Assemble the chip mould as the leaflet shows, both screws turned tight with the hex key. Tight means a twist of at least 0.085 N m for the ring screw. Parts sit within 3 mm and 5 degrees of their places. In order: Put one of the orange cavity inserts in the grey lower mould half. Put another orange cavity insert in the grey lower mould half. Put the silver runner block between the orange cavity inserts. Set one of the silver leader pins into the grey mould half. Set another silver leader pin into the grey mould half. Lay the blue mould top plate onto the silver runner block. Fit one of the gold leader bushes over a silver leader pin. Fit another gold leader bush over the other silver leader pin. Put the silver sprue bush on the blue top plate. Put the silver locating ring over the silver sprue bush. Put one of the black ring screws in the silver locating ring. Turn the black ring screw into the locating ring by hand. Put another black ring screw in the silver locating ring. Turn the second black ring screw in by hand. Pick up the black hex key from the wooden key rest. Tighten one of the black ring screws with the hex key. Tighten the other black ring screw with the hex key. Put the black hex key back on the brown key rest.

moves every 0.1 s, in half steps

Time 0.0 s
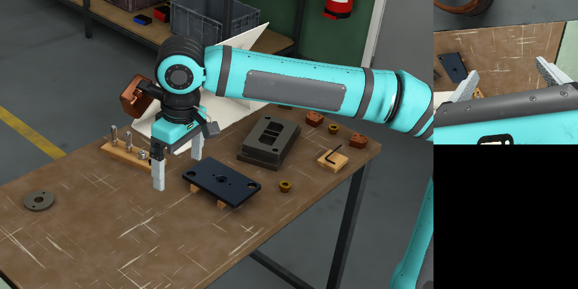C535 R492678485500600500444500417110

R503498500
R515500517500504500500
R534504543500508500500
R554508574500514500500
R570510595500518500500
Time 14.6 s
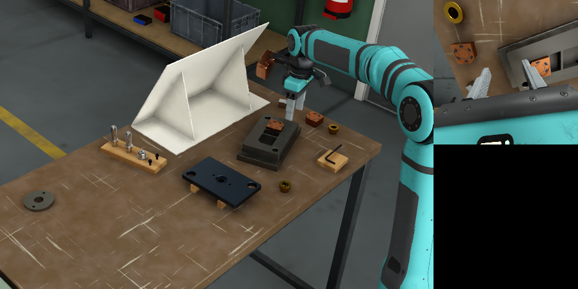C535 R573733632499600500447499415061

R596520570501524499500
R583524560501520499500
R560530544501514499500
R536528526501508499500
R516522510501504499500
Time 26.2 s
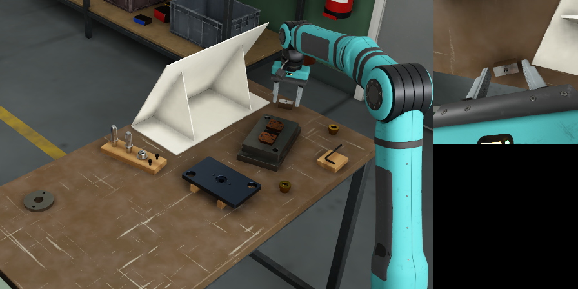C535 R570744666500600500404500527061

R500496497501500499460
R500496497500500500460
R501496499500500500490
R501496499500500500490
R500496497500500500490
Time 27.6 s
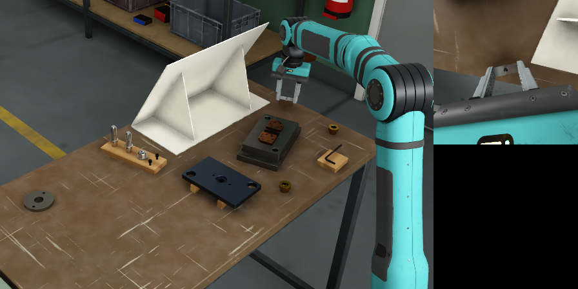C535 R570740664500600500404500527043

R521438420500506500500
R525444396500508500500
R523452383500508500500
R516460377500508500500
R496466377500508500500
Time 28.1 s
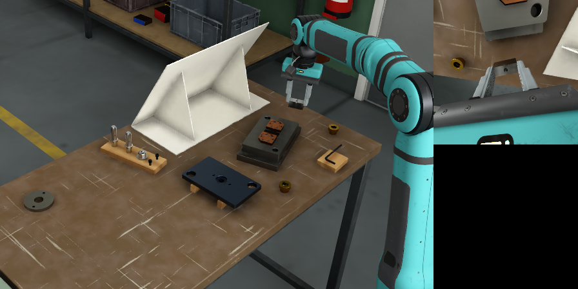C535 R575730642500600500406500533043

R475470379500508500500
R448476387500508500500
R428482396499506499500
R414490407499506499500
R412500416499506501500
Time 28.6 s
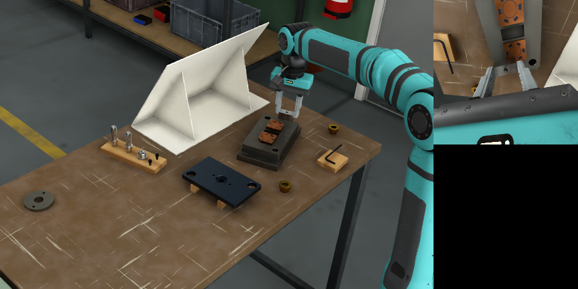C535 R562727619501600500407501538043

R426512435499506501500
R448522453499506501500
R471524475
R487520488
hold
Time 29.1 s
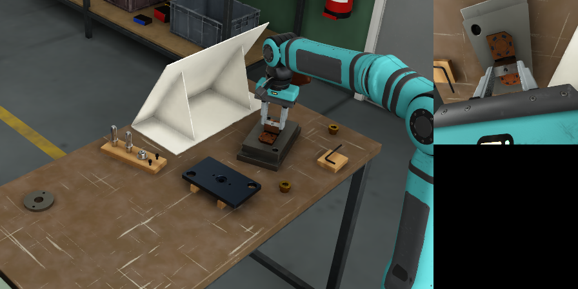C535 R554731612500600500409500541043

R500504497
hold
hold
hold
R500500497
R499504499
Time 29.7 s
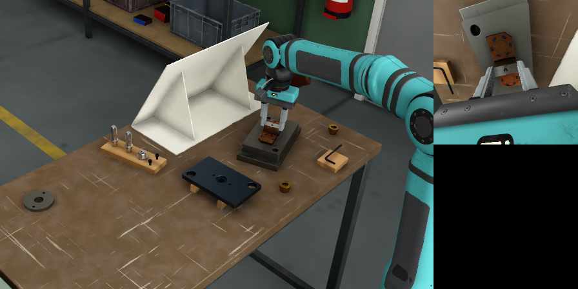C535 R553732612500600500409500541043

R499508499
R500508497
R501506499
R501504499
hold
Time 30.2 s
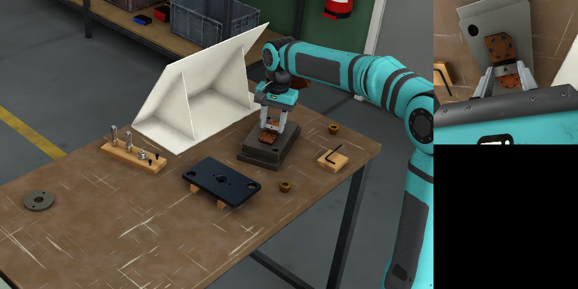C535 R553734612500600500409500541043

R500500497
hold
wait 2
R500502497
R500506497
R500510497
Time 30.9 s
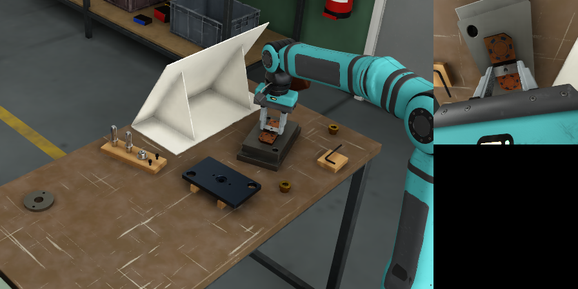C535 R553735612500600500409500541043

R501510499
R501508499
R501506499
hold
hold
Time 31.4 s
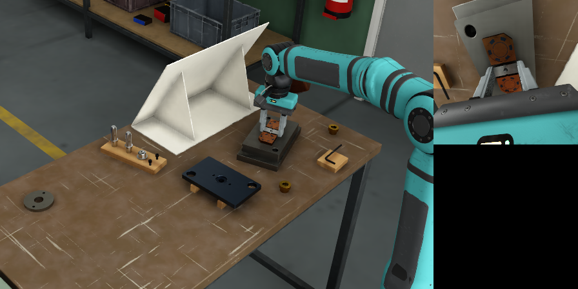C535 R553737612500600500409500541043

R500500497500500500511
hold
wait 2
R500496497
R500488497
R497478494501498499500
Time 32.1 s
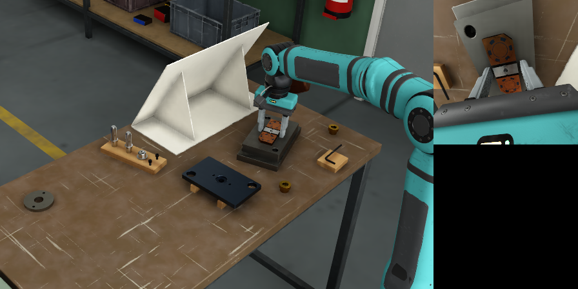C535 R553737612500600500409500541054

R484464476507492498500
R468456453513484495479
R447458425517476494500
R434464407521472492500
R426474398522468494500
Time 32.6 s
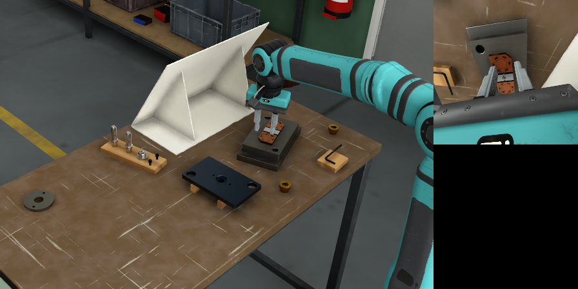C535 R546730602503600509404500530033

R421478394524468495500
R421480394525468497500
R418482394525468497500
R413482397525468499500
R407482403524468501500
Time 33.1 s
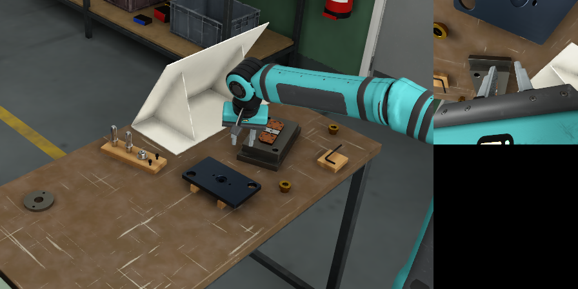C535 R529726579502596528400501506033

R396482415523468502500
R385482429523468502500
R373484453524468504500
R365484476526468505500
R362486506524468507500
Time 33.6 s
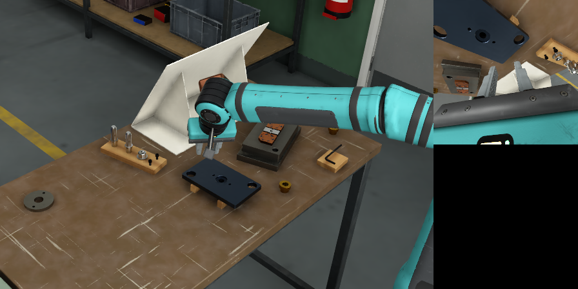C535 R504722566493589545402501483033

R362486529523468508500
R368490551523468508500
R374490568523468511500
R380490579524468512500
R382490586523468514500
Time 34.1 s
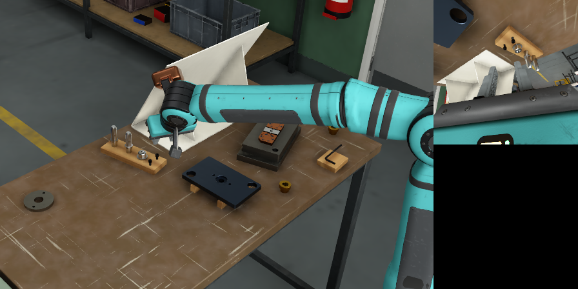C535 R476720575476580556408501460033

R383492588523468514500
R383494588523468514500
R385498586522468515500
R391502582520468517500
R414512567516474515500
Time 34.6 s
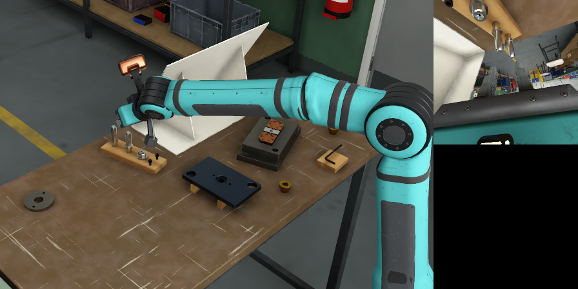C535 R451719593456568559420500440033

R439520547513480512500
R469520526
R488516513
hold
hold
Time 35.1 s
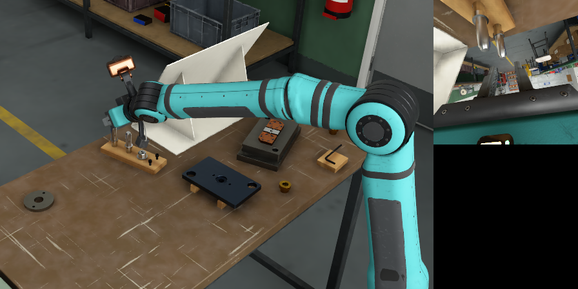C535 R443723599447562558426500433033

hold
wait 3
R503498503
hold
hold
hold
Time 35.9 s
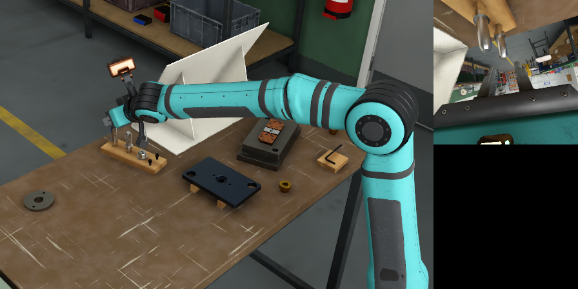C535 R443724599447562558426500433033

hold
R501510499
R501524499
R500536497
R501536499
R501528499
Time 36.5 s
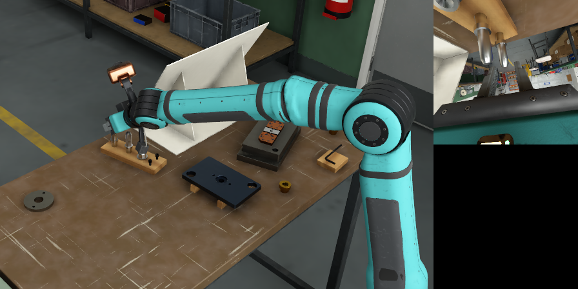C535 R442729599447562558426500433033

R503520500
hold
hold
R501498499
R501498499500500500467
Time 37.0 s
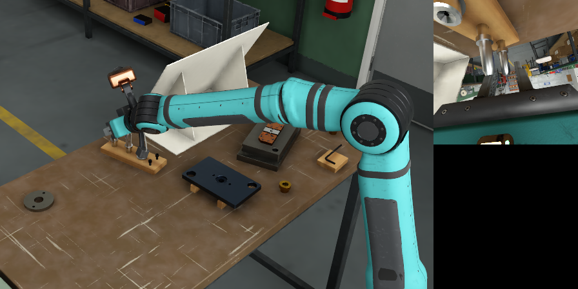C535 R443732599447562558426500433033

hold
hold
hold
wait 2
R501490499
R501482499
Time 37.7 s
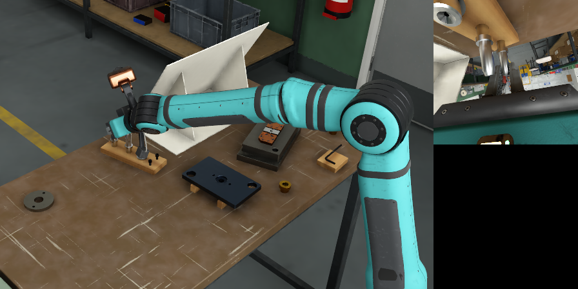C535 R443732599447562558426500433015

R501470499
R504460498
R507436498501502501500
R517414497501504501500
R539394491500506500500
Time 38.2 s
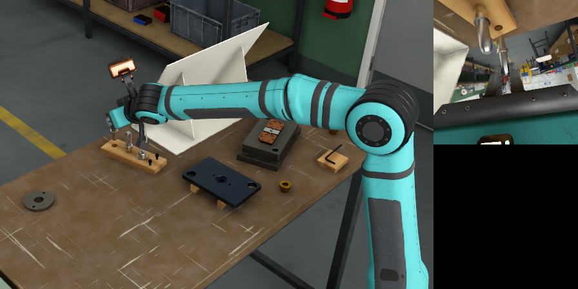C535 R443722599448561559425500434015

R566392483500508500500
R596412475500508500500
R615438469501508501500
R629468466500508500500
R635484466500508500500
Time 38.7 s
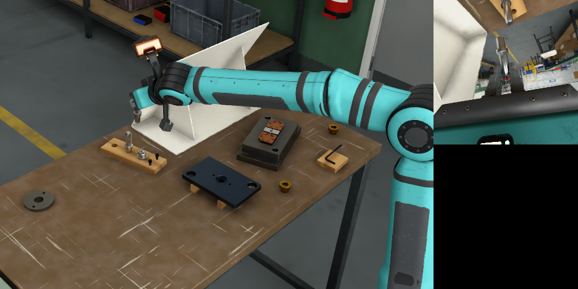C535 R463706594451561562422500438015

R638494471499508499500
R639496476500508500500
R641498486500508500500
R641498497500510500500
R640498512500510497500
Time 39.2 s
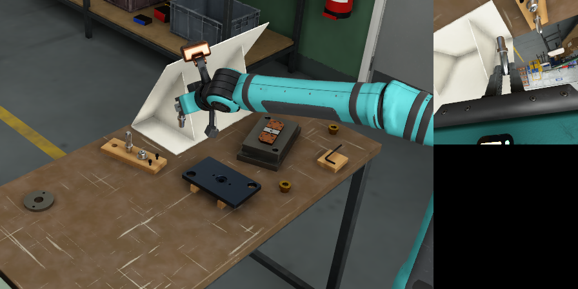C535 R492705590454561565418499443015

R638498527500510497500
R634498542500508497500
R629498557500508500500
R620496574500508500500
R612496585500510500500
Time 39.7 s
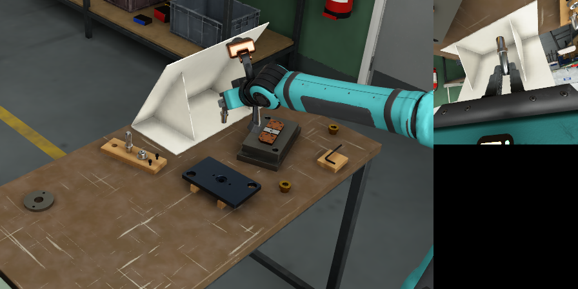C535 R520705599458562567415499447015

R605498595501510499500
R600498601501510499500
R599502605501510499500
R596512605
R589534598501508499500
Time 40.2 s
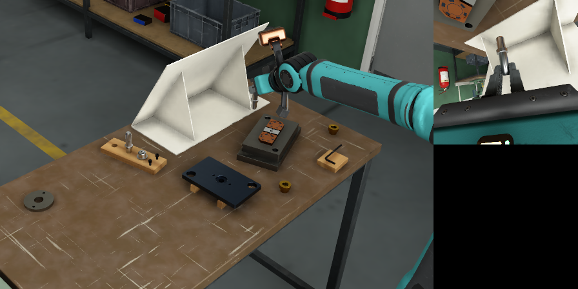C535 R541706621463562569412500453015

R577554587503508500500
R555568561501508499500
R533566535500506500500
R514552514500504500500
R504530504
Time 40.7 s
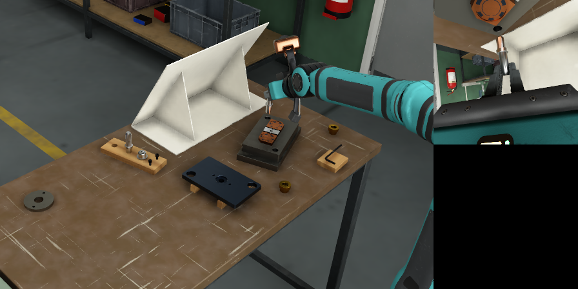C535 R552719633466562571410500457015

R501514499
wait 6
R500498497
hold
hold
R500496497
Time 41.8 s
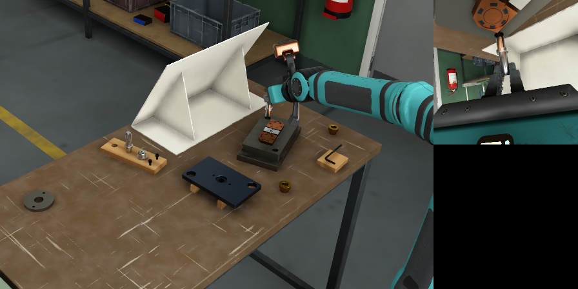C535 R552721633466562571410500457015

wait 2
R501500496
R501504496
R501506496
R503504497
R501504499
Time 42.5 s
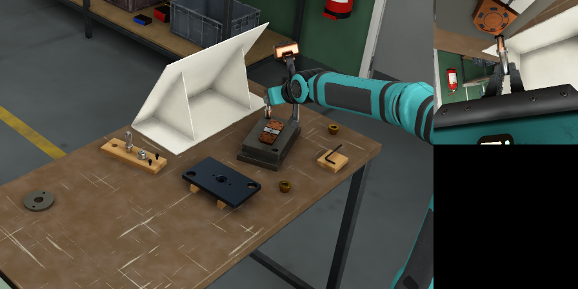C535 R552722633466562571410500457015

R501502499
R500502500
R500502500
hold
hold
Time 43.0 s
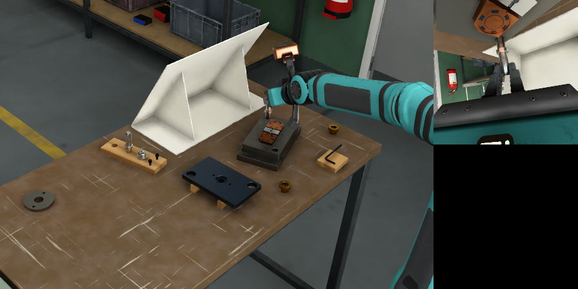C535 R552723633466562571410500457015

hold
hold
R500504497
R500512497
R500516497
R500516497
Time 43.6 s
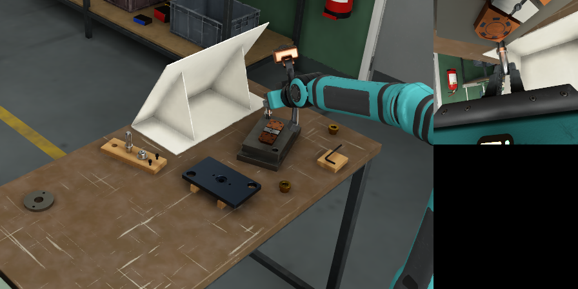C535 R552726633466562571410500457015

R500514497
R501514499
R501510499
R501506499
R500502497
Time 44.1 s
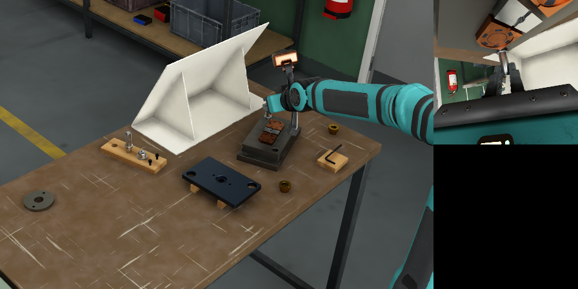C535 R552729633466562571410500457015

hold
hold
R500500497500500500511
hold
hold
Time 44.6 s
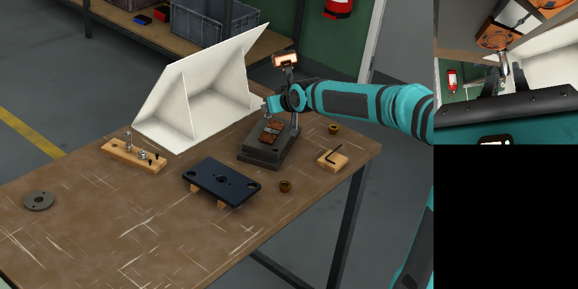C535 R552729633466561571410500457026

hold
R501496499
R501488499
R501480499
R503468497
R501458496
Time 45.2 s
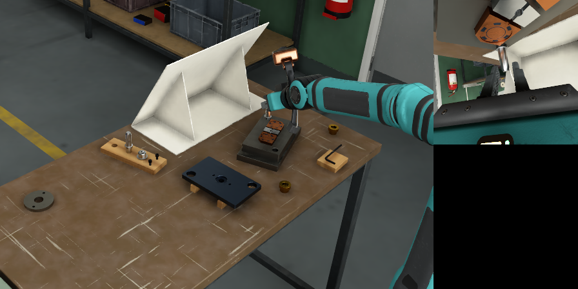C535 R552726633466561571410500457026

R493436487500496500500
R481418474500492500507
R462414447500486500500
R446422421500484500500
R431448398500484500500
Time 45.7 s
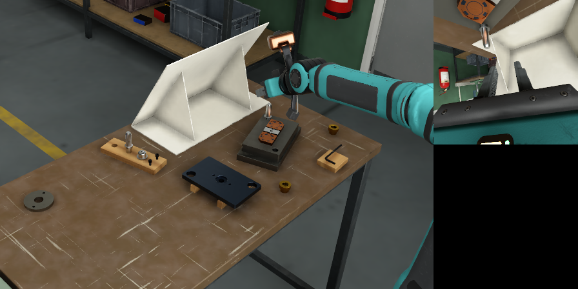C535 R545711624461562568413500451033

R422468387500484500500
R417488384500482500500
R411494387500482500500
R406500393499482501500
R397498399499482501500
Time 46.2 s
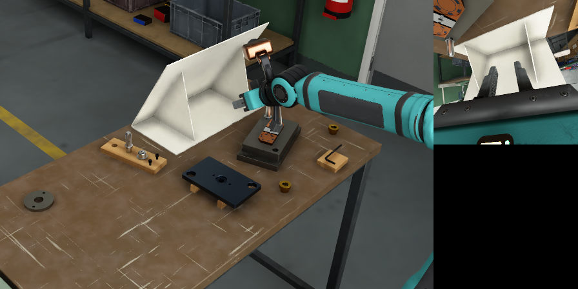C535 R527708601454562564420501441033

R389500411497482500500
R379500423497482500500
R371500441499482501500
R365500456499482501500
R361500475499482501500
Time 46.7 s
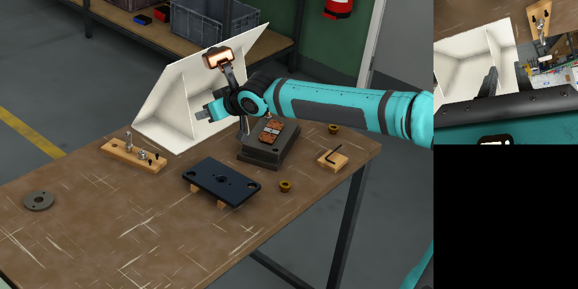C535 R501708587446562557428501431033

R357500493499482501500
R359500509499482501500
R360502519499482501500
R362506526500482500500
R366516527500482500500
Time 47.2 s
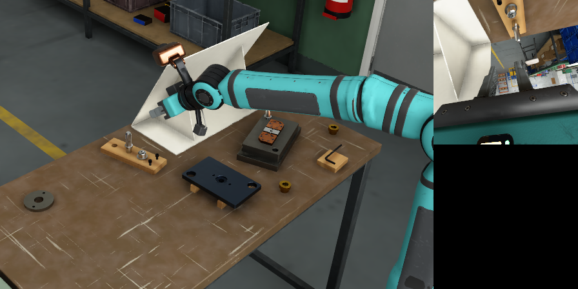C535 R471709589440563549437500423033

R376538525500484500500
R394558521500484503500
R428568514500486503500
R461564507500490503500
R487546502
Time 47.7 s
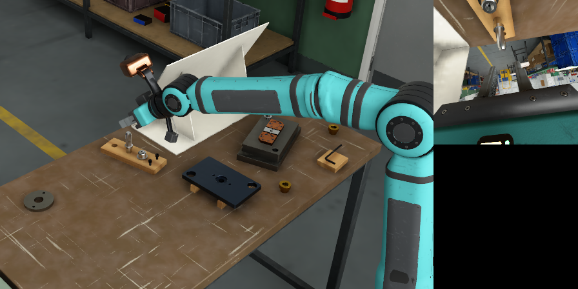C535 R453721592435563543445500417033

R497528500
hold
R500502500
hold
R501498499
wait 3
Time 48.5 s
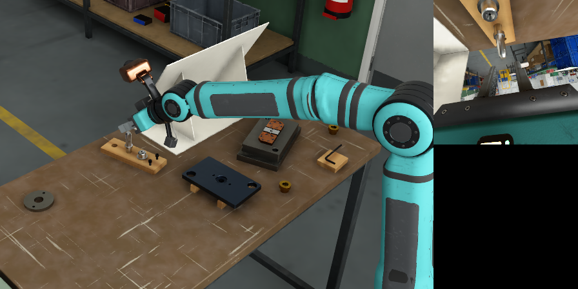C535 R453724593435563543445500417033

R503498500
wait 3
R501510499
R503524497
R503534497
R503534497
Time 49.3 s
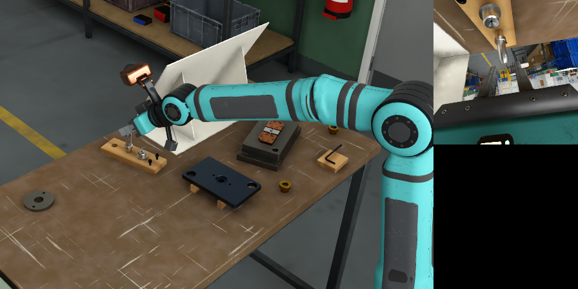C535 R453727592435563543445500417033

R501528499
R501520499
hold
hold
hold
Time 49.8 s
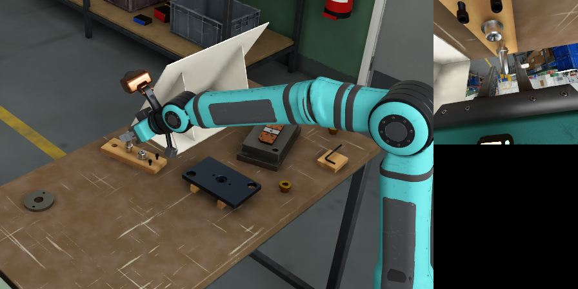C535 R453731592435563543445500417033

R503498500500500500467
hold
hold
R500498500
hold
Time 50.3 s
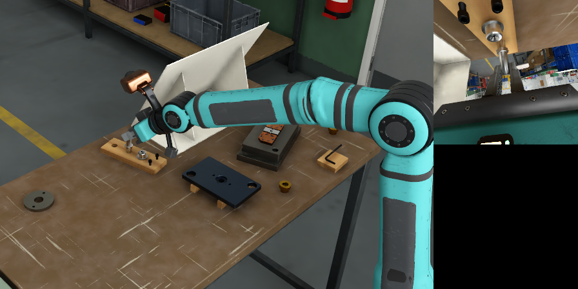C535 R453731592435563543445500417015

hold
R501498499
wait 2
R501490499
R501482499
R501470499
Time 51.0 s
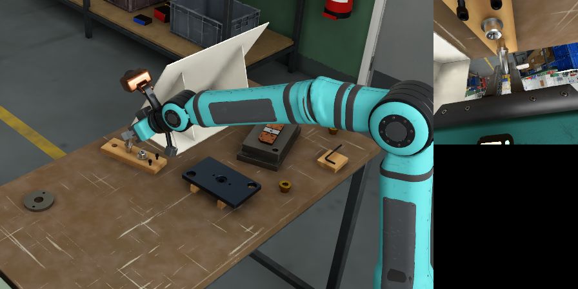C535 R453730592435563543445500417015

R504460498
R511440497500502500500
R524422492500506500500
R551414482500510500500
R580420471501514501500
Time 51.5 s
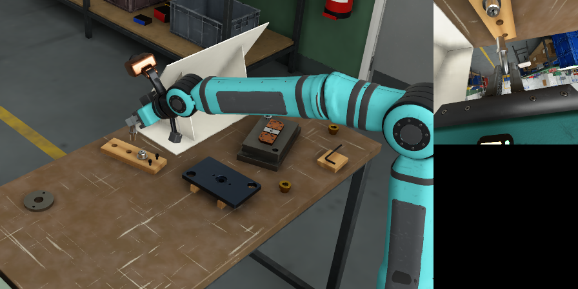C535 R458717591437563545442500419015

R604442464501514501500
R618464458500516500500
R622484459500514500500
R626492460499516499500
R629496469501514499500
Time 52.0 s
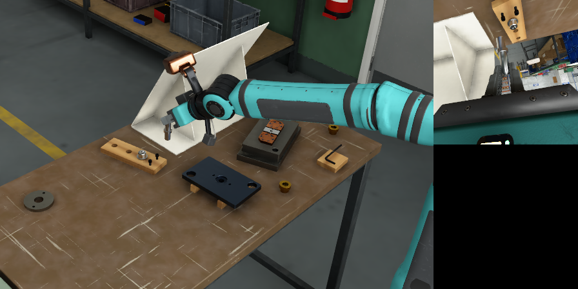C535 R483711583441563552433499425015

R632496474501514499500
R633498483500514500500
R634498490499516499500
R634498501499516499500
R633498508500516497500
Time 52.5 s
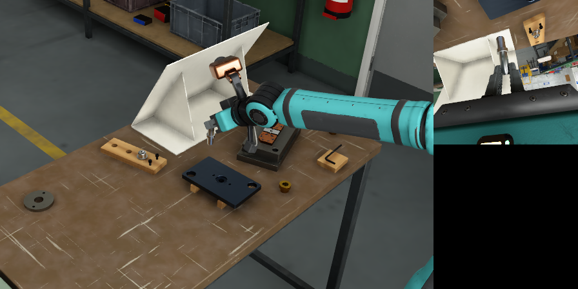C535 R511711581447563557426499433015

R633498520501514499500
R631498528500514500500
R631498537500516500500
R630502541500516500500
R627510541501516499500
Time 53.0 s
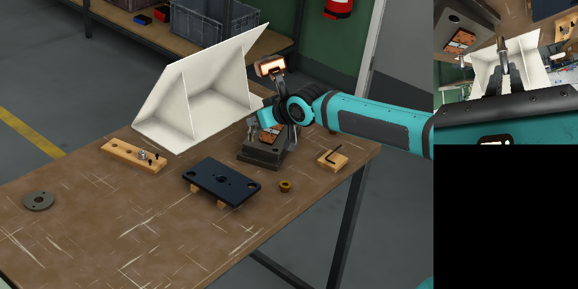C535 R539712587454563562419499441015

R620522540501514499500
R593536530501512499500
R561542523501510499500
R531538511
R513526504
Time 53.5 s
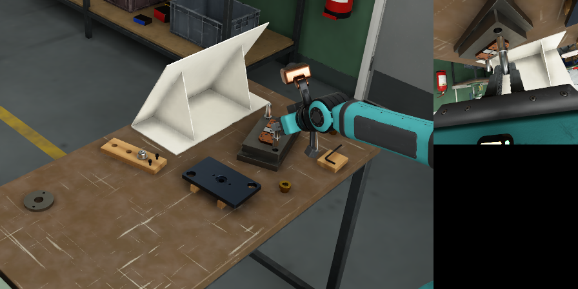C535 R554719593459563566415500447015

R504514501
R501504499
hold
hold
R501500499
R503506497
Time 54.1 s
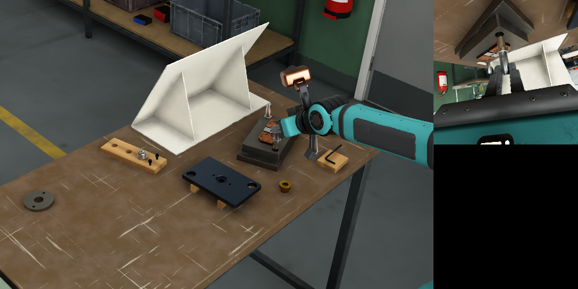C535 R554721593459563566415500447015

R503508497
R503506497
R501504499
R500502500
R500502500
